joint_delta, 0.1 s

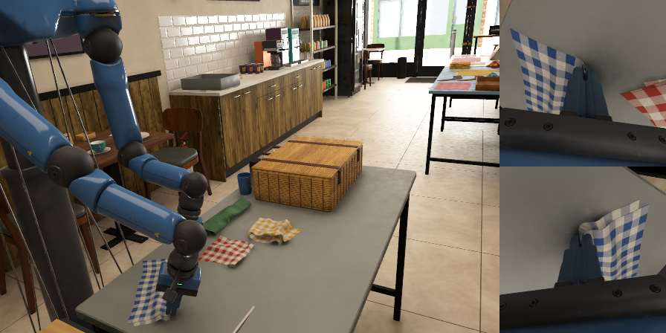R joints -11 41 27 1 -89 -112, 541 -121 820, -35 -6 -93, -77 -54 33, 3. L joints -12 2 87 20 -95 -39, 406 70 819, -17 -32 -93, 76 57 -33, 4. Torso joints 764. Base. Camera 1125 -663 1451, -49 80 -34, 87 49 -7

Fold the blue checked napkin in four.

R502472561500470497517 L494496510500496508513 B500500500
